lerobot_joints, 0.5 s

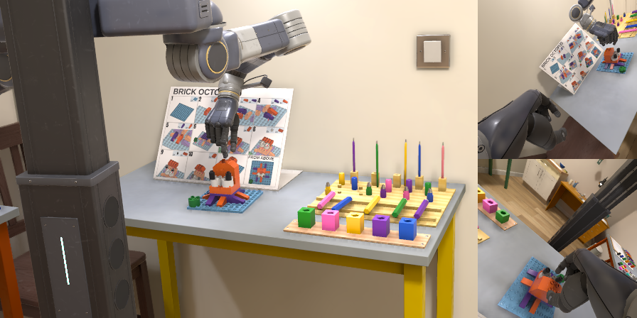R joints 22 91 -112 65 127 -97 -136, 440 -144 142, 0 0 -100, -99 10 0, 23, tips 15 21 124, 15 73 125, 6 43 74, -10 40 66, -22 40 59. L joints 82 70 -54 110 90 -93 -13, 401 321 312, 0 0 -100, -82 57 -1, 12, tips 15 -28 124, 16 -67 126, 6 -43 74, -10 -40 66, -21 -39 59. Torso joints 601. Base. Camera -1179 -675 600, 92 29 -27, 28 -96 -7
{"right_j1.pos": 22.0, "right_j2.pos": 91.2, "right_j3.pos": -112.4, "right_j4.pos": 65.0, "right_j5.pos": 126.9, "right_j6.pos": -96.7, "right_j7.pos": -136.4, "right_grip.pos": 23, "right_thumb_x.pos": 15.0, "right_thumb_y.pos": 20.6, "right_thumb_z.pos": 123.8, "right_index_x.pos": 14.8, "right_index_y.pos": 73.1, "right_index_z.pos": 125.5, "right_middle_x.pos": 6.3, "right_middle_y.pos": 43.2, "right_middle_z.pos": 74.0, "right_ring_x.pos": -9.7, "right_ring_y.pos": 40.3, "right_ring_z.pos": 65.7, "right_little_x.pos": -21.5, "right_little_y.pos": 39.5, "right_little_z.pos": 59.1, "left_j1.pos": 82.4, "left_j2.pos": 69.8, "left_j3.pos": -54.2, "left_j4.pos": 110.5, "left_j5.pos": 90.4, "left_j6.pos": -93.2, "left_j7.pos": -13.0, "left_grip.pos": 13, "left_thumb_x.pos": 15.0, "left_thumb_y.pos": -27.6, "left_thumb_z.pos": 123.9, "left_index_x.pos": 15.7, "left_index_y.pos": -66.5, "left_index_z.pos": 125.8, "left_middle_x.pos": 6.1, "left_middle_y.pos": -43.3, "left_middle_z.pos": 73.8, "left_ring_x.pos": -10.2, "left_ring_y.pos": -40.3, "left_ring_z.pos": 65.8, "left_little_x.pos": -21.3, "left_little_y.pos": -39.5, "left_little_z.pos": 59.1, "t1.pos": 600.5, "forward.pos": 0.0, "left.pos": 0.0, "turn_left.pos": 0.0}

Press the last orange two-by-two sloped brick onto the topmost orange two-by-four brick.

{"right_j1.pos": 22.2, "right_j2.pos": 91.0, "right_j3.pos": -111.7, "right_j4.pos": 65.1, "right_j5.pos": 126.4, "right_j6.pos": -97.2, "right_j7.pos": -136.1, "right_grip.pos": 23, "right_thumb_x.pos": 15.2, "right_thumb_y.pos": 20.7, "right_thumb_z.pos": 123.9, "right_index_x.pos": 14.7, "right_index_y.pos": 73.4, "right_index_z.pos": 124.7, "right_middle_x.pos": 6.2, "right_middle_y.pos": 43.3, "right_middle_z.pos": 74.3, "right_ring_x.pos": -9.7, "right_ring_y.pos": 40.3, "right_ring_z.pos": 65.4, "right_little_x.pos": -21.3, "right_little_y.pos": 38.6, "right_little_z.pos": 59.7, "left_j1.pos": 82.6, "left_j2.pos": 69.4, "left_j3.pos": -54.5, "left_j4.pos": 110.6, "left_j5.pos": 90.1, "left_j6.pos": -93.0, "left_j7.pos": -13.2, "left_grip.pos": 13, "left_thumb_x.pos": 15.1, "left_thumb_y.pos": -27.7, "left_thumb_z.pos": 123.9, "left_index_x.pos": 15.5, "left_index_y.pos": -66.5, "left_index_z.pos": 125.8, "left_middle_x.pos": 6.6, "left_middle_y.pos": -43.2, "left_middle_z.pos": 74.1, "left_ring_x.pos": -10.2, "left_ring_y.pos": -40.3, "left_ring_z.pos": 65.7, "left_little_x.pos": -21.0, "left_little_y.pos": -39.5, "left_little_z.pos": 59.3, "t1.pos": 602.6, "forward.pos": 0.0, "left.pos": -0.1, "turn_left.pos": 0.0}
